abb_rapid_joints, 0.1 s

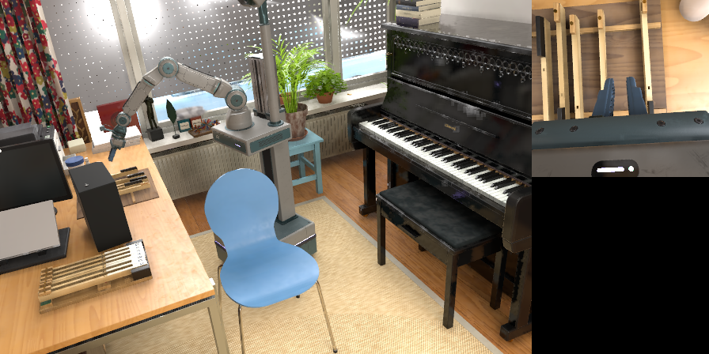R joints 27 50 5 85 3 14 -13, 711 -270 152, 50 -14 -86, -27 -96 1, 15. Torso joints 543. Base. Camera 1334 2059 1039, -51 -74 -44, -79 61 -12
MoveAbsJ [27.1,50.2,4.9,84.7,3.3,14.5,-12.6], vmax, fine, tool0;
g_MoveTo 15.5;
Set_torso [543.0];
Set_base [0.0,0.0,0.0];

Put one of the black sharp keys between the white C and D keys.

MoveAbsJ [31.8,56.2,7.3,77.9,2.6,15.2,-16.0], vmax, fine, tool0;
